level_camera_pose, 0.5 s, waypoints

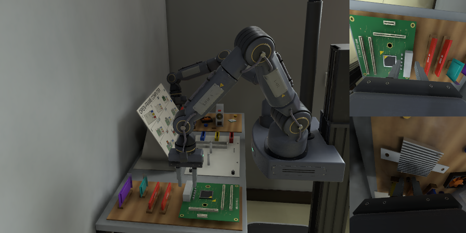R -13 653 1733, 6 94 -34, 98 0 19, 21. L 12 603 968, 1 100 0, -98 1 18, 38. Base. Camera 679, -2 35 94, 100 5 0
R497663683506594466598500519021 L503651492501600500402501518038 B500500500

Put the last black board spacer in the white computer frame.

R497666683506594466598500519000
